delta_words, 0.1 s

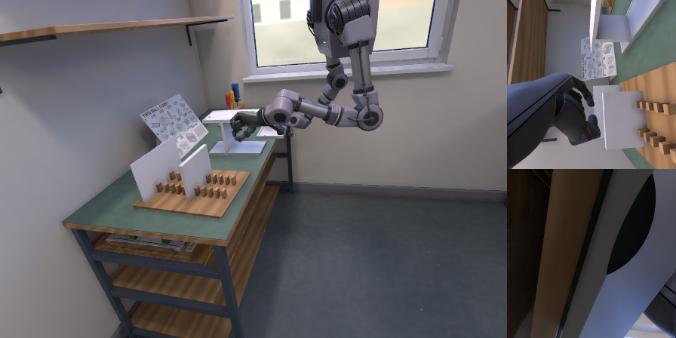R 42 584 1716, -24 26 93, -95 -25 -18, 7, tips 15 31 109, 22 62 109, 5 43 74, -11 40 65, -27 38 59. L -122 392 1012, -79 57 -21, 39 21 -89, 6, tips 16 -31 108, 22 -62 110, 5 -43 74, -11 -40 66, -27 -38 59. Base. Camera 1417, -5 47 88, 99 11 0

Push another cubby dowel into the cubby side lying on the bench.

R up 5t500500500i499500500m500500500r500500500l500500500 L open 1t500501500i500500500m500500500r500500500l500500500 B500500500
